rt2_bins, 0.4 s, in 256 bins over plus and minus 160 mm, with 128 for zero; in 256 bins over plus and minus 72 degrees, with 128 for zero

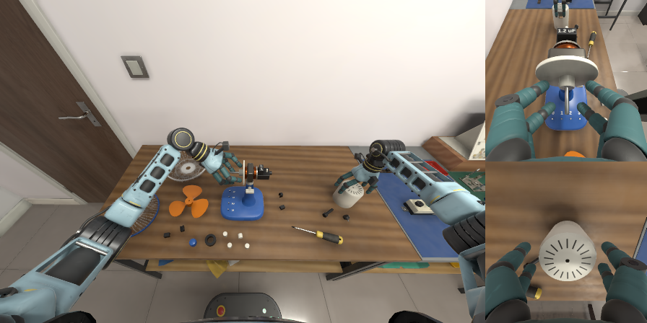R 522 -470 99, 0 0 -100, -1 -100 0, 101, tips 19 -59 131, 19 59 131, -19 59 131, -19 -57 131. L 502 26 219, -2 -70 -71, -100 3 0, 51, tips 19 35 131, 19 -32 131, -19 -24 130, -19 25 130. Base. Head 0 47. Camera 135 -2 681, 68 0 -73, 0 -100 0

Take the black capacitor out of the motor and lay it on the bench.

0 125 175 167 137 130 104 20 128 129 128 128 126 128 128 126 128 128 129 128 128 136 157 134 128 128 101 128 127 128 128 128 128 128 125 128 128 130 128 128 128 128 128 128
